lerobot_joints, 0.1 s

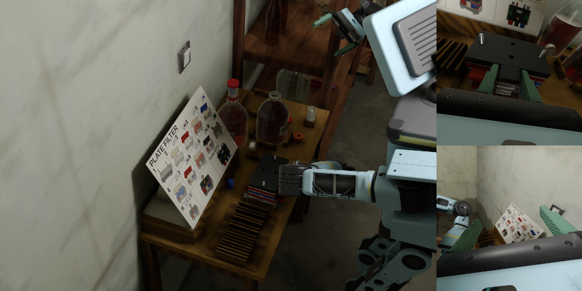R joints 59 59 -13 130 -79 47 -26, 393 -169 577, 47 88 -7, 81 -40 43, 110. L joints 82 4 -130 108 4 -105 -47, 405 31 104, 92 7 -38, 7 -100 0, 40. Torso joints 511. Base. Camera 67 1290 1544, 31 -64 -71, -90 -44 0
{"right_j1.pos": 58.5, "right_j2.pos": 58.6, "right_j3.pos": -13.3, "right_j4.pos": 130.0, "right_j5.pos": -78.9, "right_j6.pos": 47.3, "right_j7.pos": -26.0, "right_grip.pos": 100, "left_j1.pos": 81.6, "left_j2.pos": 3.8, "left_j3.pos": -130.2, "left_j4.pos": 108.3, "left_j5.pos": 3.8, "left_j6.pos": -105.1, "left_j7.pos": -47.3, "left_grip.pos": 37, "t1.pos": 510.6, "forward.pos": 0.0, "left.pos": 0.0, "turn_left.pos": 0.0}

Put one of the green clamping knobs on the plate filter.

{"right_j1.pos": 58.6, "right_j2.pos": 58.6, "right_j3.pos": -13.3, "right_j4.pos": 130.0, "right_j5.pos": -78.9, "right_j6.pos": 47.3, "right_j7.pos": -25.9, "right_grip.pos": 100, "left_j1.pos": 82.5, "left_j2.pos": 3.9, "left_j3.pos": -129.9, "left_j4.pos": 109.3, "left_j5.pos": 4.4, "left_j6.pos": -105.6, "left_j7.pos": -47.4, "left_grip.pos": 37, "t1.pos": 510.3, "forward.pos": 0.0, "left.pos": 0.0, "turn_left.pos": 0.0}
